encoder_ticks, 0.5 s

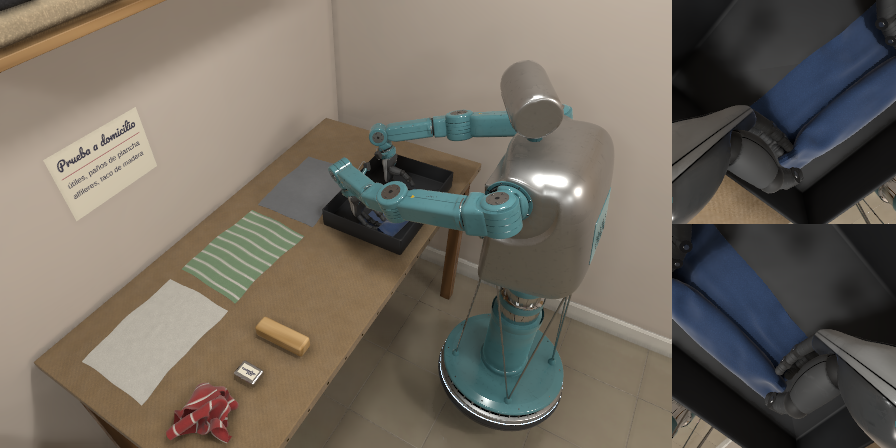R joints 82 2 -78 31 86 -106 29, 486 -103 855, -91 0 -41, 41 0 -91, 30, tips 15 26 124, 21 68 125, 4 73 125. L joints 81 4 -76 33 84 -107 29, 487 109 854, -91 0 -41, -41 0 91, 29, tips 15 -26 124, 21 -68 126, 4 -73 126. Torso joints 268. Base. Camera -125 1207 2006, 43 -60 -68, -84 -54 -6
2981,2076,1157,2403,3025,839,2383,30,15,26,124,21,68,125,4,73,125,2974,2088,1179,2418,3003,834,2382,29,15,-26,124,21,-68,126,4,-73,126,268,0,0,2048

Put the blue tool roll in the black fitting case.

2986,2247,1177,2809,2965,924,2592,40,15,20,124,21,73,125,4,75,125,2993,2256,1163,2809,2976,930,2587,39,15,-20,124,21,-74,126,4,-74,126,267,0,0,2048
